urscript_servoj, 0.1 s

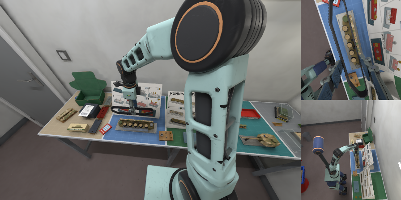R joints -22 21 19 105 -8 56 -46, 392 284 257, -1 -1 -100, 100 1 -1, 48. Torso joints 409. Base. Head 6 46. Camera 0 143 747, 69 7 -72, 10 -100 0
servoj([-0.3892, 0.3695, 0.3354, 1.8305, -0.1424, 0.9750, -0.7996])
rq_move(167)
set_torso([0.409])
set_base([0.000, 0.000, 0.0000])
set_head([0.0993, 0.8002])

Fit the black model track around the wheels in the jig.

servoj([-0.4060, 0.4464, 0.3165, 1.8842, -0.1805, 0.8487, -0.7626])
rq_move(184)
